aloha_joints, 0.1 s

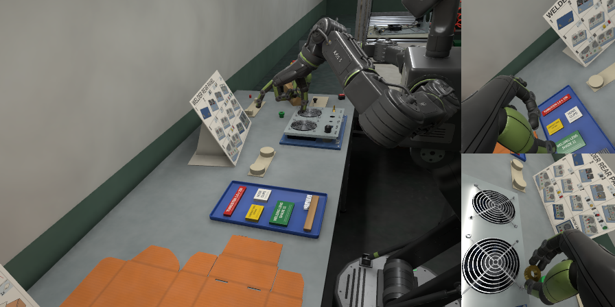R joints 74 72 -70 78 117 -72 -59, 500 -410 129, 1 3 -100, 51 86 3, 20, tips 16 27 125, 24 63 126, 6 62 125, -10 43 56, -22 41 51. L joints 126 69 -89 123 91 -90 54, 411 265 326, -2 -1 -100, -100 1 2, 61, tips 14 -6 125, 19 -31 88, 4 -132 119, -9 -33 68, -19 -34 62. Torso joints 426. Base. Camera 198 1195 690, 35 -81 -47, -93 -36 -7
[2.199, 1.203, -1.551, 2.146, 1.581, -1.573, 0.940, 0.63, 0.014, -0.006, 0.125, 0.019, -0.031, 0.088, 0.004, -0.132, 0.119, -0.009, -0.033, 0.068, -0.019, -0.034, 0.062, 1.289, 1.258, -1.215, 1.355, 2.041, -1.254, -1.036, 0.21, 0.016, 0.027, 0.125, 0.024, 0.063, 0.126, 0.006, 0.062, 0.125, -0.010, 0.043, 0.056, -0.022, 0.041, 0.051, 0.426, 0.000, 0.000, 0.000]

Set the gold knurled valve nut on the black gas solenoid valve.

[2.204, 1.209, -1.548, 2.155, 1.584, -1.577, 0.943, 0.63, 0.014, -0.005, 0.125, 0.019, -0.031, 0.088, 0.004, -0.132, 0.119, -0.010, -0.033, 0.067, -0.018, -0.034, 0.062, 1.290, 1.268, -1.214, 1.369, 2.037, -1.252, -1.032, 0.06, 0.016, 0.037, 0.123, 0.023, 0.058, 0.125, 0.006, 0.058, 0.124, -0.010, 0.043, 0.056, -0.021, 0.041, 0.051, 0.426, -0.043, 0.001, 0.000]
